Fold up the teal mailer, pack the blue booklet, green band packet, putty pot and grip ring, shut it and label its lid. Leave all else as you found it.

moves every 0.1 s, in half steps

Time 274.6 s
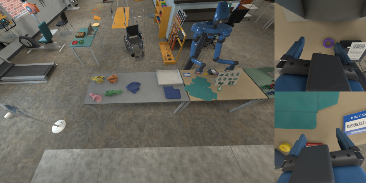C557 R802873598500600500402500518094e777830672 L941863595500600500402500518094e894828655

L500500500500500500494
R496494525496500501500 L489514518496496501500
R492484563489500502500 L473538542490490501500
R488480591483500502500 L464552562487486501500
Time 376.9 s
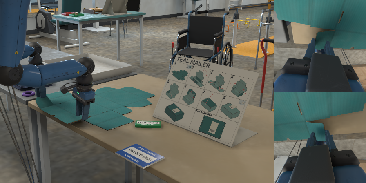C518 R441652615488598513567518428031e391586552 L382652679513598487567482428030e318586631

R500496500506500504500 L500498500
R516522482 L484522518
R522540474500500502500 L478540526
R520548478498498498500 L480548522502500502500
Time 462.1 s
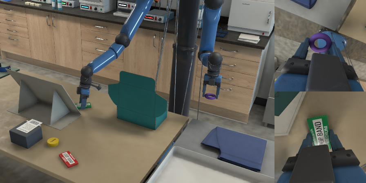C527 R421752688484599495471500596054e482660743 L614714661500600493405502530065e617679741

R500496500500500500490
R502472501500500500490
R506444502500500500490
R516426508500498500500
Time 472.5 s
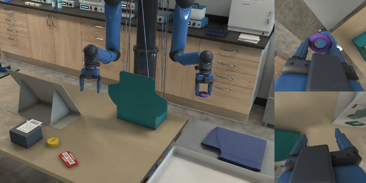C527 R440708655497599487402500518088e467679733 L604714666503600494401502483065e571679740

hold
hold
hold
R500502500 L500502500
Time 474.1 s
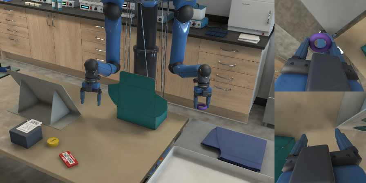C527 R440729655497599487402500518088e466701733 L605735666503600494401502483065e571700739

hold
hold
hold
R493506466494496500500
R487512430489492502500
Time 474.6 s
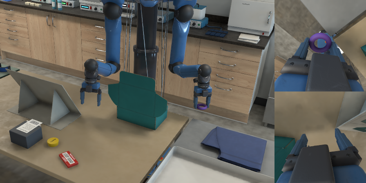C527 R440729652497599485401500516088e466700731 L605735667503600494401502483065e571700739

R484514414487492502500
R484514414487492502500
R483514416487492502500
R482512419485494501500
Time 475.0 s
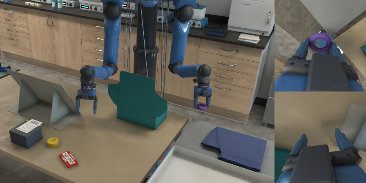C527 R437732636497597477401500511088e462699720 L605735666503600494401502483065e571700739

R478510424487502502500
R470510428489512502500
R463508432490522503500
R457508436493530502500
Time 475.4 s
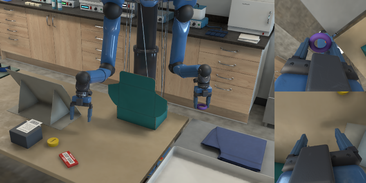C527 R430735618493595468402499518088e459697710 L605735667503600494401502483065e571700740

R449506441495540502500
R442504448497548501500
R442504450497552501500
R442504450497552501500
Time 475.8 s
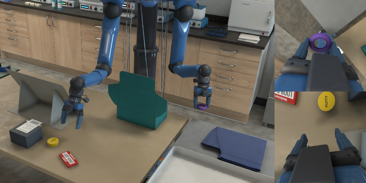C527 R419736607484594470411499546088e454692698 L605735667503600494401502483065e571700740

R441504451497554501500
R439504451497554501500
R441506451497554501500
R445504457499550502500
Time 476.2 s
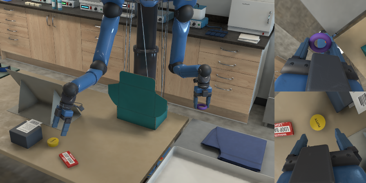C527 R405738594471593479440500580088e449683682 L605735667503600494401502483065e571700740

R464500475499530502500
R488498492
hold
hold
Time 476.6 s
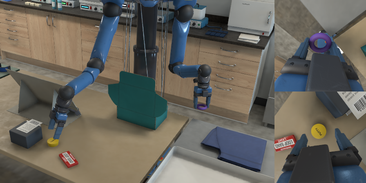C527 R400738591468593483451499587088e446678676 L605735666503600494401502483065e571700739

hold
R498522495500502500500
R493542489
R493544489497500501500
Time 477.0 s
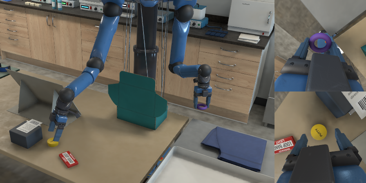C527 R400743590468593483452499588088e445676674 L605735667503600494401502483065e571700740

R494538492497500501500
R495534496
R495526496
R498516499
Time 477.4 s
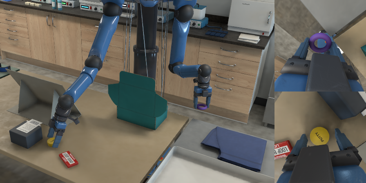C527 R399751589467593482452500588088e444672671 L605735667503600494401502483065e571700739

hold
hold
hold
R500500500500500500460
R500500500500500500460
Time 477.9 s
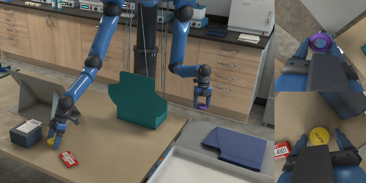C527 R399751589467593482452500588088e444671670 L605735667503600494401502483065e571700740

R500498500500500500460
hold
R500500500500500500460
R499500502500500500460
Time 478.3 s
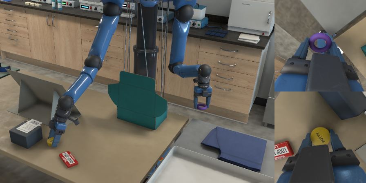C527 R399751588467593482452500588056e444671670 L605735667503600494401502483065e571700739

R499500502500500500490
R500500500500500500490
R502488501500500500490
R506464502
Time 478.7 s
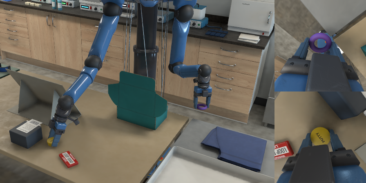C527 R399751589467593482452500588056e444672671 L605735667503600494401502483065e571700740

R513446507500496500500
R520440516500492500500
R531450526500480500500
R547472536503464499500
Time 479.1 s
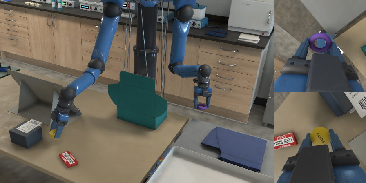C527 R403739592469593479445501584056e448680679 L605735667503600494401502483065e571700739

R554488545503454499500
R556494545502450501500
R558494546502450501500
R560494547503450499500
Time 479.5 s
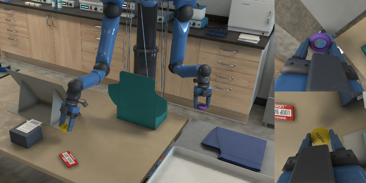C527 R415737601478593471419499559056e453691694 L605735667503600494401502483065e571700739

R559496549503450499500
R558496550503450499500
R555494554503454497500
R550494556505462498500
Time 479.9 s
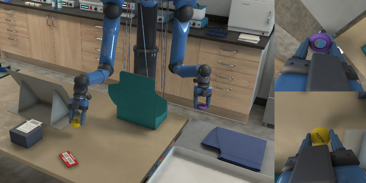C527 R428735613491594467403499526056e458696707 L605735667503600494401502483065e571700739

R542492562507472498500
R535490568508480496500
R529490574510490497500
R523490578513498498500
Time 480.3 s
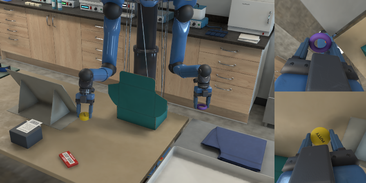C527 R436733627497596471401500510056e462699718 L605735667503600494401502483065e571700739

R520488581513504498500
R517486583514508496500
R514488586516510497500
R514488586515510499500
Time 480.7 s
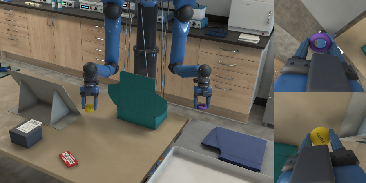C527 R440730645498598481401501515056e465700728 L605735667503600494401502483065e571700739

R511490565513508500500
R506494532
hold
hold
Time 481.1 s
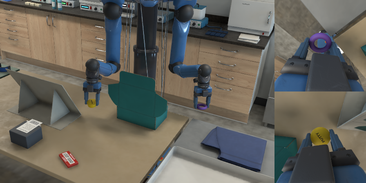C527 R442729654497599486402500518056e466700733 L605735667503600494401502483065e571700740

hold
hold
L499498502
R500490500e500492500 L499490502e500492500
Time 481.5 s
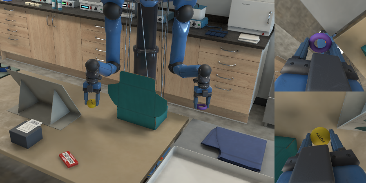C527 R442729654497599486402500518056e466700733 L605735667503600494401502483065e571700740

R500476500e500476500 L500476500e500476500
R500462500e500462500 L500462500e501462498
R500452500e499458497 L500450500e501458498
R499448502e499458496 L500448500e501458496
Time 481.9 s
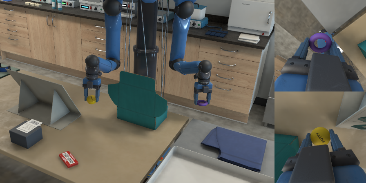C527 R442723654497599486402500518056e466693732 L604729667503600494401502483065e571693739

R499452502e499458497 L500454500e501460498
R500456500e501460498 L499458502e500460500
R500462500e500460500 L499462502e499460502
R500462500e500460500 L500460500e500460500
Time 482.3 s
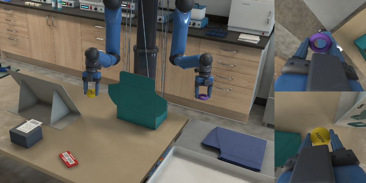C527 R442711654497599486402500518056e466684732 L604717667503600494401502483065e571684739

R500462500e500460500 L500460500e500460500
R500468500e501460503 L500470500e499460502
R500484500e502472505 L500486500e499472504
hold
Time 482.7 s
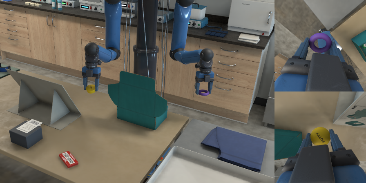C527 R442705654497599486402500518056e466676733 L604711667503600494401502483065e571676739

hold
hold
hold
hold
B499502496
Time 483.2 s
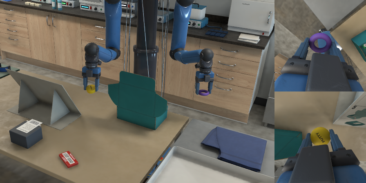C527 R442705654497599486402500518056e466677733 L604711667503600494401502483065e571676740

B495508488
B491515478
B487521469
B484527461
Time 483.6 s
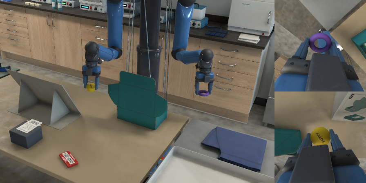C527 R441706662496599487403500524056e471676739 L604711664503600494401502489065e576676740

B481532454
B479536447
R502498501 B477538443
B477540440
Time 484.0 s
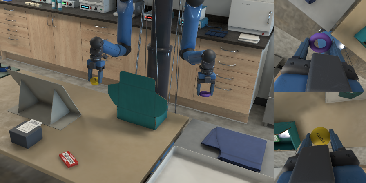C527 R444705684494599487408500539056e485676756 L606711661501600494400502505065e589676740

B477542438
B477542439
L503500499 B477540442
B478536446
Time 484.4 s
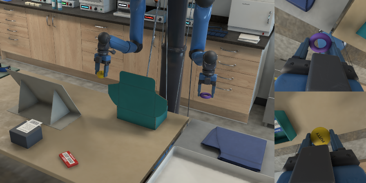C527 R450705706492599488416500554056e505676772 L606711657500600493402502521065e604676737

B480533451
B483528458
B487523465
B490516475
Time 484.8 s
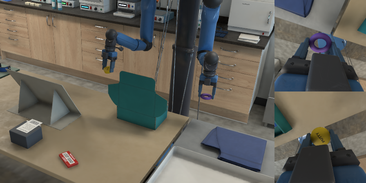C527 R460705726490599489425500566056e521676781 L606711654499600493407502536065e614676733

B494510485
hold
hold
R500504494 B500500500
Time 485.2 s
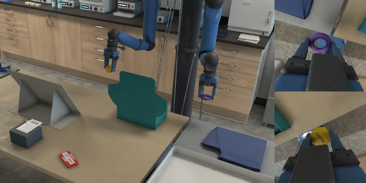C527 R461705728490599490427499568056e524676782 L606711652499600493408502538065e616676732

R521512465500496500500
R547520434497492501500
R559524417497490501500
R558526414497490501500
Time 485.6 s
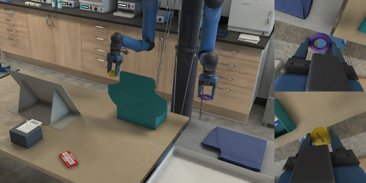C527 R469709717490599489424499564056e523676781 L606711653499600493408502538065e616676732

R556526414496490501500
R553526415496490501500
R553528415496490501500
R556526414496490501500
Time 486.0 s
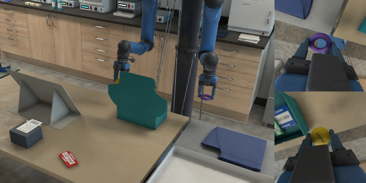C527 R481716698489598486419499559056e521676776 L605711652499600493408502538065e616676732

R558526414497490501500
R558526414497490501500
R556526414496490501500
R555524416496490501500
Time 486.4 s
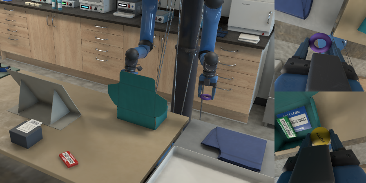C527 R492721681489598485415499553056e520675765 L606711652499600493408502538065e616676732

R555524416496490501500
R551524421496490501500
R533514450498494499500
hold
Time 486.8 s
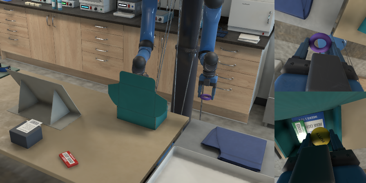C527 R503726664489598482412499547056e520672754 L606711652499600493408502538065e616676732

hold
hold
hold
hold
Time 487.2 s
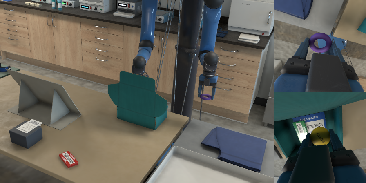C527 R503726664490598481412500547056e520672754 L606711653499600493408502538065e616676732

R502538501
R504576501
R506584502
R504572501
